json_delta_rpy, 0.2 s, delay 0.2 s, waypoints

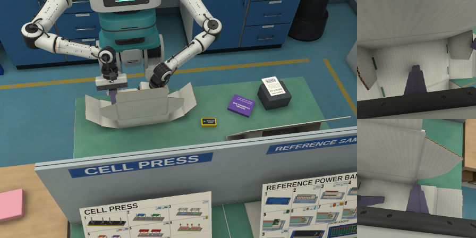R 538 -109 96, 45 0 -89, 1 -100 0, 0. L 486 17 15, 1 -35 -94, 0 -94 35, 0. Base. Camera 1465 -45 1272, -58 14 -81, 19 98 3

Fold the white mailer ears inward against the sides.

{"right": {"position": {"x": 51.0, "y": 0.4, "z": 0.0}, "rotation": {"roll": -0.1, "pitch": -8.1, "yaw": 0.0}}, "left": {"position": {"x": -0.9, "y": -0.5, "z": -11.3}, "rotation": {"roll": 0.6, "pitch": 0.4, "yaw": 0.2}}, "base": {"forward": 0.2, "left": 0.0, "turn_left": 0.0}}
